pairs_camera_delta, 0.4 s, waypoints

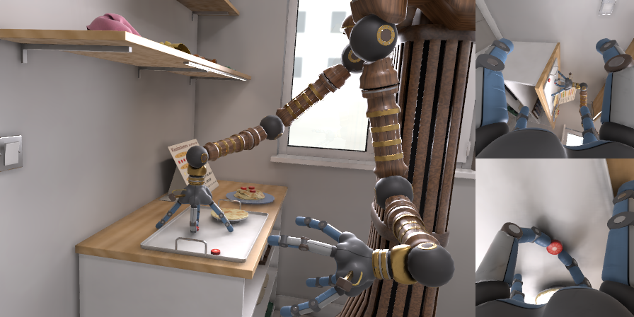R -164 271 1472, -5 99 16, -1 -16 99, 28, tips 0 -24 163, 137 0 165, 0 24 162, -136 0 165. L 132 241 890, -85 13 52, -48 -61 -63, 195, tips 0 110 179, 110 0 179, 0 -110 179, -110 0 179. Base. Camera 512, 5 -99 -16

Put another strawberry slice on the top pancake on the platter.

R: position x=+1 y=-27 z=-4 rotation rx=+0.0 ry=+0.0 rz=+0.0 grip=-2 thumb thumb_x=+0 thumb_y=+1 thumb_z=+0 index index_x=+2 index_y=+0 index_z=-1 middle middle_x=+0 middle_y=-1 middle_z=+0 ring ring_x=+2 ring_y=+0 ring_z=+1 | L: position x=+0 y=+0 z=+0 rotation rx=-0.1 ry=+0.0 rz=+0.0 middle middle_x=+0 middle_y=+0 middle_z=+0 | base forward=+0 left=+0 turn_left=+0.0
